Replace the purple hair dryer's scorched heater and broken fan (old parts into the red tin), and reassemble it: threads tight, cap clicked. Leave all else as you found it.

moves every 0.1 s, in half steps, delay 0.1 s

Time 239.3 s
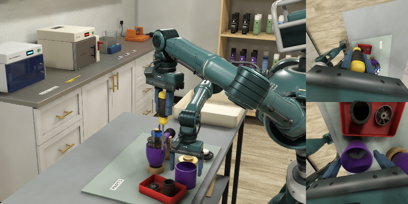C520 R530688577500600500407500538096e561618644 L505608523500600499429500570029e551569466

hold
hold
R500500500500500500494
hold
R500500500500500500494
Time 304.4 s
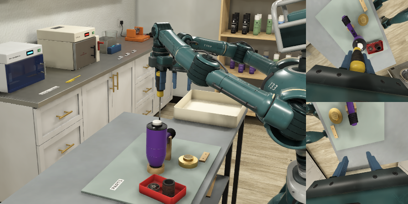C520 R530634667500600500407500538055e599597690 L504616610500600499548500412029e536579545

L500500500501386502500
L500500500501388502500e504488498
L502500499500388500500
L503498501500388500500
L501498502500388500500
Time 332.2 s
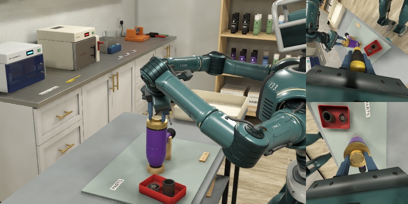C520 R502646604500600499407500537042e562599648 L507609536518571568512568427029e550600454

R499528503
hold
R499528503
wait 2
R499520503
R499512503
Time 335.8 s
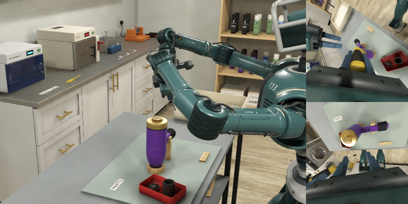C520 R513621619505591459545534582054e576594670 L514614588518571568511567427029e530594483

R515478510482576459495 L513506598
R513478507482576459500 L508506569
R513480507481574458500 L503504539
R510480506481570458500 L501500518
R509484504483564461497 L500498509500500500500
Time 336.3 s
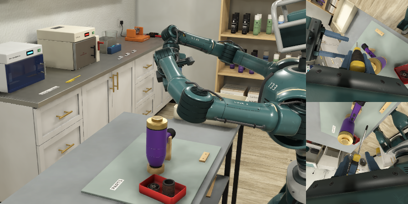C520 R517615622503580441596514524049e583594678 L517616610518571569512568427029e525592501

R506488503488548470500
R504492503492528482500 L500500500
R501496502495514491500 L500500500
R501500502497508495500
hold
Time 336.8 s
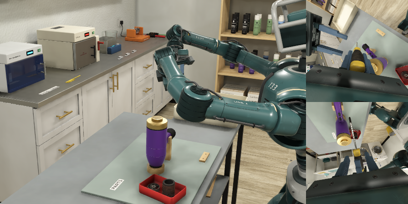C520 R518612623497574433599491485046e588594682 L517616611518571569512568427029e525592502

R500500500
hold
hold
R499516485500502500500
R496534468499504498497
R495542462
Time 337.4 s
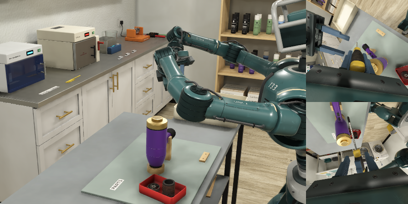C520 R518614621496573432598490483046e588595683 L517616612518571568512568427029e525592503

R497538465
R500526475
R499514487
hold
hold
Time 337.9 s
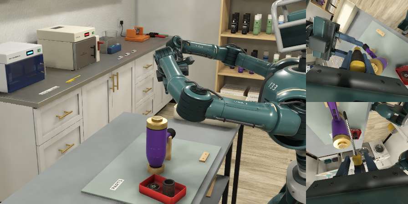C520 R518622614496573432598489482043e586598682 L517616611518571568512568427029e525592503

R500500500500500500460
R500500500500500500460
R500500500500500500460
hold
hold
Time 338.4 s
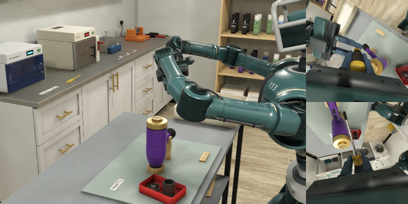C520 R518622614496573432598489482026e586598682 L517616611518571569512568427029e525592503

hold
hold
hold
L500500500500500500521
hold
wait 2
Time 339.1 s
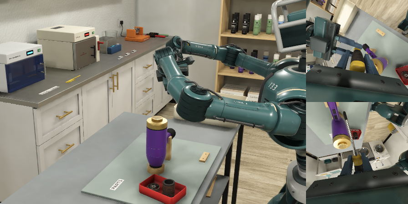C520 R517622614496573432598489482026e586598682 L517616611518571569512568427048e525592503

hold
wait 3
L497490490
L493474474
L488454454
L484438433
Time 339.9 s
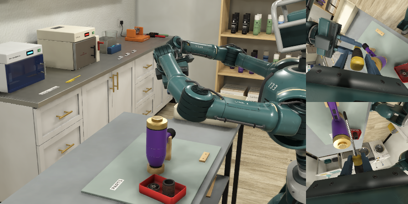C520 R517622614496573432598489482026e586598682 L516612608518571569512568427050e526591501

L483442416e517484440
L485464401e521494427
L486486391e525510420
L489496388e529516420
R500508509504492503500 L488500386e535518422
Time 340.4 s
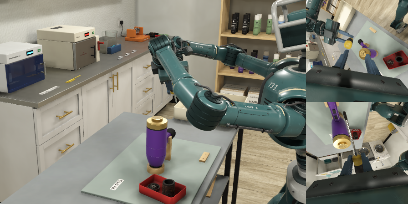C520 R518622614496573432598489482026e586598682 L511602582517571569512568427050e531589483

R502526524510480506500 L488500386e537518427
R500552546517466511500 L488500386e540518432
R500574566524452519500 L489502388e542518438
R500586582529442523500 L488502390e541516446
R498594588533436523500 L489500392
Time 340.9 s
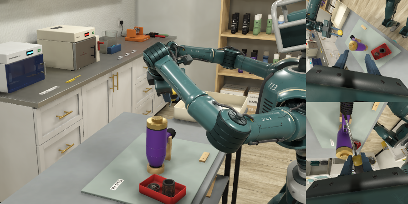C520 R518635626506583444599501512026e585601681 L508602550517571569512568427050e542595463

R497594591533434523500 L491500409
R495596591533434523500 L492502436
R494596592531436524500 L494500464
R493596591531436524500 L499500487
R492598582530440522500 L501500497
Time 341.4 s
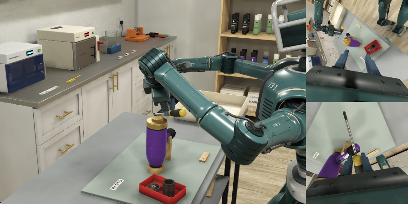C520 R517661651511597478572508569026e584606680 L506602532518571568512568427050e549598454

R493602570527448520500
R493608554520460516500e507532505
R494612535513474511500
R496600518507486508500
R498578505502494504500
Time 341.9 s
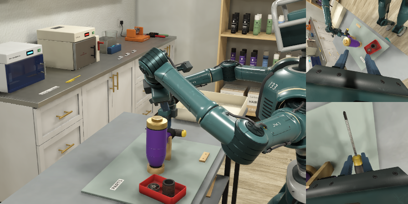C520 R515691666501600500540500591026e586615682 L506602532518571568512567427050e550598454

R499552498
R499530498
R499512498
hold
hold
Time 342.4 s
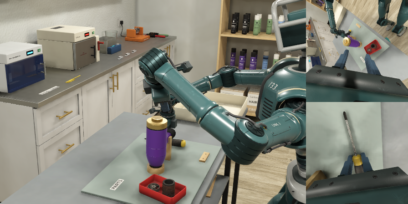C520 R515701667500600500539500592026e585622680 L506602532518571568512567427050e550598454

R502502499500500500518
hold
R500502500
hold
R500486500
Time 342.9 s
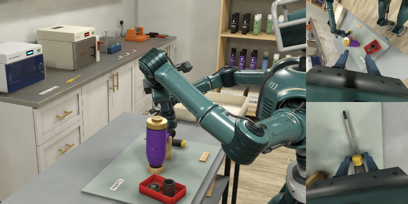C520 R515701666500600500539500592044e585622680 L506602532518571568512567427050e550598454

R500462500
R500434500500500500507
R500408500 L500500500
R501394502500502500512
R500392500
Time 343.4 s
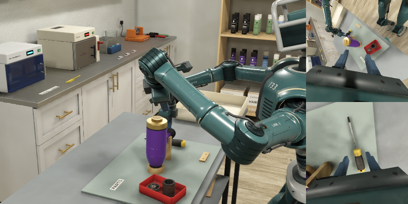C520 R515685666500600500539500592055e587616682 L506602532518571568512567427050e550598454

R500410500499500498504
R500436500
R501462502
hold
R500498500
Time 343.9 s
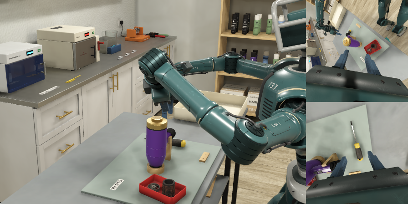C520 R515666667500600500539500592064e588607684 L506602532518571568512567427050e549598454

hold
hold
hold
hold
hold
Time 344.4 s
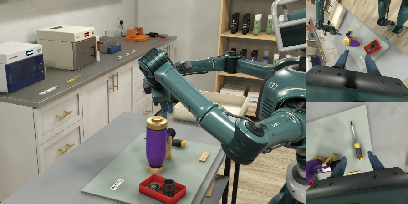C520 R515666666500600500539500592064e588607684 L506602532518571568512567427050e549598454

hold
hold
hold
hold
hold
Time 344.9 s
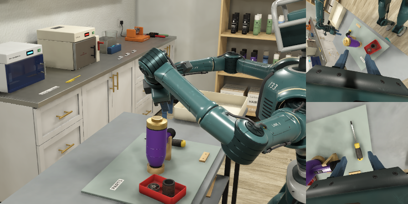C520 R515666666500600500539500592064e588607684 L506602532518571568512567427050e549598454

done
